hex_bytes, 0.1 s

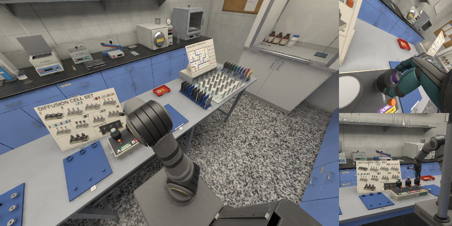R -176 574 491, 0 100 -1, 21 1 98, 46, tips 13 10 105, 17 68 105, 3 68 105. Base. Camera 697, 0 73 68, 100 0 0

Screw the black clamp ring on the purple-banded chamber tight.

8008048048007FCA959E4800800800800800800800800800800800800
